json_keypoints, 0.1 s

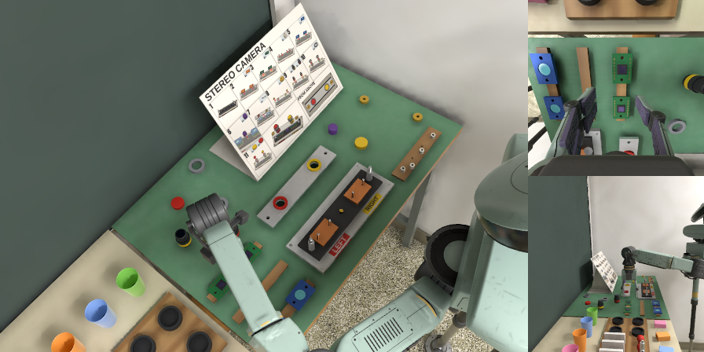R 695 110 917, -1 0 -100, 96 -29 -1, 64. Base. Camera 323 447 2007, 30 -45 -84, -91 -40 -11
{"arm": {"points": [695.5, 110.1, 1037.2, 654.6, 121.6, 917.4, 734.7, 97.6, 917.0]}, "base": [0.0, 0.0, 0.000]}

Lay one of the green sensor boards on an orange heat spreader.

{"arm": {"points": [713.2, 136.2, 1019.2, 673.1, 148.4, 899.2, 753.2, 124.5, 899.2]}}
